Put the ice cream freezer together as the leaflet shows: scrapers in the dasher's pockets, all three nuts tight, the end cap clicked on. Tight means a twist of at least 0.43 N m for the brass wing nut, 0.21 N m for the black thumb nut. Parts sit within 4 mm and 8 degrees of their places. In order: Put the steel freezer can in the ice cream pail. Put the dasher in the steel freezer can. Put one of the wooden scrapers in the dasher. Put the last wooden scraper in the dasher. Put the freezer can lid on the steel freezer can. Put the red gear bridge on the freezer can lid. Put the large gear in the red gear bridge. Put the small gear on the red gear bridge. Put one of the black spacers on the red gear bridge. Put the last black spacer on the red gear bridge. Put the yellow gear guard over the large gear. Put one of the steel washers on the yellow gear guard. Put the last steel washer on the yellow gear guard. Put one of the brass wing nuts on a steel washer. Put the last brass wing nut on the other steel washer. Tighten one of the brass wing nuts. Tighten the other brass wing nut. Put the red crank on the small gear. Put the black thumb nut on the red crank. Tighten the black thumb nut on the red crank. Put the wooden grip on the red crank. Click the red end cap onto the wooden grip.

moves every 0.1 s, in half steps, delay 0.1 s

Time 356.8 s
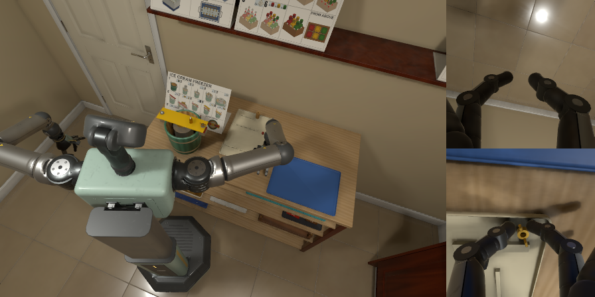C558 R575826435498600493479493402013t500484645i523603629m500515647r477603629e569712378 L294819442499600500482500402019t500519645i523398629m500483647r477397629e285709378

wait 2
Rm500499500
Rt500504500m500496500
Rm500495500
R498498498t500505500m500495500
Rt500505500m500495500
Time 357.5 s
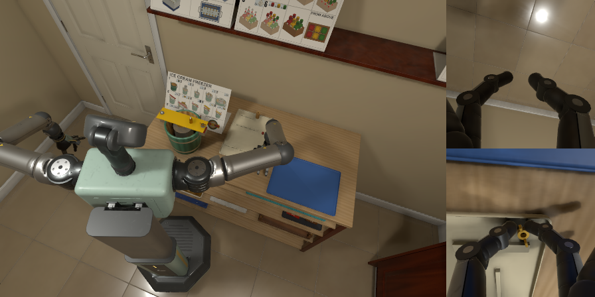C558 R575826435498600493479493402005t500487645i523603629m500510647r477603629e569712378 L294819442499600500482500402019t500519645i523398629m500483647r477397629e285709378

Rt500505500m500495500
R500500498t500505500m500495500
Rt500501499m500496498
Rt500504497i500496503m500491495r500497503
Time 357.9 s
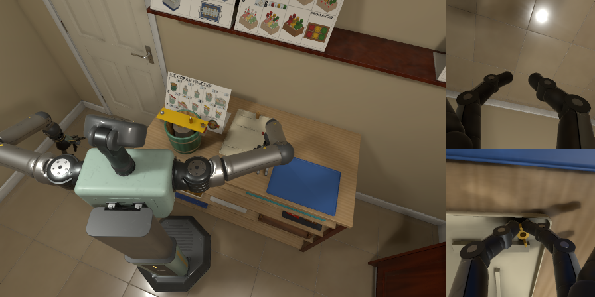C558 R575826435498600493479493402000t500490645i523603629m500508648r477603629e569712378 L294819442499600500482500402019t500519645i523398629m500483647r477397629e285709378

Rt500506496i500494505m500488493r500494505
Ri500494505m500489495r500494505
Rt500507497i500494505r500494505
R500496498i500494505r500494505
